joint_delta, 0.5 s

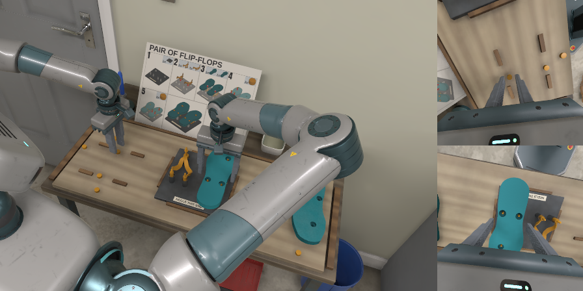R joints 115 29 -126 107 -74 64 58, 578 -160 100, -1 -1 -100, -16 99 0, 92. L joints 97 41 -106 114 -90 77 -20, 552 197 56, 0 0 -100, -100 3 0, 30. Torso joints 643. Base. Camera -87 -398 978, 64 24 -73, 43 -90 9

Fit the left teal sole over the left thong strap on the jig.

R542579497474531552398503 L500500500499500500500500 B500500500
